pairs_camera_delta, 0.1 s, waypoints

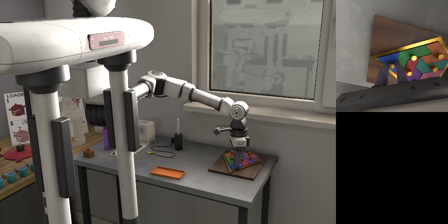R 283 208 1423, 2 96 29, 2 -29 96, 20. Base. Camera 651, -2 -96 -29

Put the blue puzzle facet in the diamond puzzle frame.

position x=-1 y=-20 z=-5 grip=+40 | base forward=+0 left=+0 turn_left=+0.0
